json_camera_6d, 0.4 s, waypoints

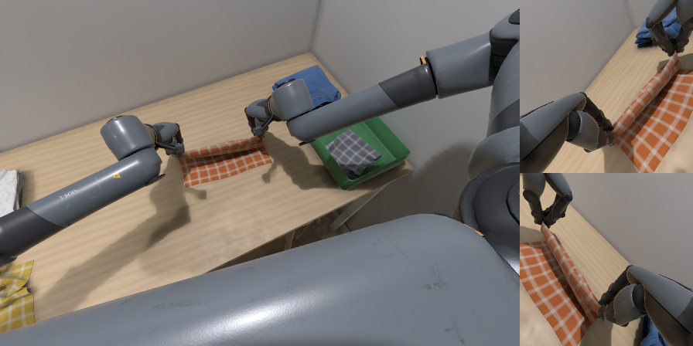R -4 -121 707, 2 50 87, -61 -68 41, 0, tips 17 38 124, 24 51 125, 6 49 125, -13 47 121. L -231 -59 674, 2 51 86, -1 86 -51, 0, tips 16 -38 125, 24 -52 125, 6 -51 126, -13 -48 121. Base. Camera 662, 0 -46 -89
{"right": {"position": [-0.004, -0.121, 0.707], "rotation": [-0.792, 0.537, -0.288, -0.609, -0.680, 0.408], "gripper": 0.000, "thumb": [0.017, 0.038, 0.124], "index": [0.024, 0.051, 0.125], "middle": [0.006, 0.049, 0.125], "ring": [-0.013, 0.047, 0.121]}, "left": {"position": [-0.231, -0.059, 0.674], "rotation": [1.000, -0.003, -0.023, -0.009, 0.860, -0.510], "gripper": 0.000, "thumb": [0.016, -0.038, 0.125], "index": [0.024, -0.052, 0.125], "middle": [0.006, -0.051, 0.126], "ring": [-0.013, -0.048, 0.121]}, "base": [0.000, 0.000, 0.000]}

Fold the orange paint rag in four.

{"right": {"position": [-0.019, -0.165, 0.703], "rotation": [-0.792, 0.529, -0.304, -0.609, -0.655, 0.448], "gripper": 0.000, "thumb": [0.021, 0.069, 0.111], "index": [0.022, 0.032, 0.116], "middle": [0.006, 0.040, 0.120], "ring": [-0.013, 0.048, 0.120]}, "left": {"position": [-0.244, -0.099, 0.670], "rotation": [0.999, -0.013, -0.037, -0.010, 0.834, -0.552], "gripper": 0.000, "thumb": [0.021, -0.071, 0.110], "index": [0.022, -0.032, 0.117], "middle": [0.006, -0.039, 0.120], "ring": [-0.013, -0.048, 0.121]}, "base": [0.000, 0.000, 0.000]}
